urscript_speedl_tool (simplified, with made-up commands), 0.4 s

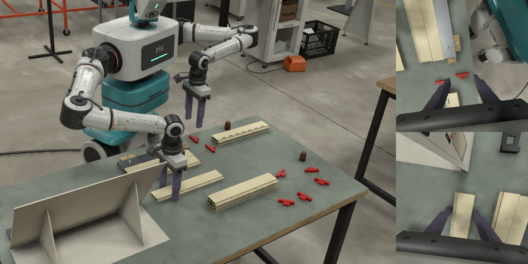R -21 991 1278, 0 100 0, -57 0 82, 69. L 56 908 1642, 0 100 0, -57 0 82, 68. Base. Camera 1006, 4 50 86, 100 -8 0

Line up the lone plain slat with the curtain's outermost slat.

right: speedl(in_tool([0.000, 0.000, -0.010, 0.00, 0.00, 0.00]), a=5)
right: rq_move(168)
left: speedl(in_tool([0.000, 0.000, 0.000, 0.00, 0.00, 0.00]), a=5)
left: rq_move(120)
set_base([0.000, 0.000, 0.000])
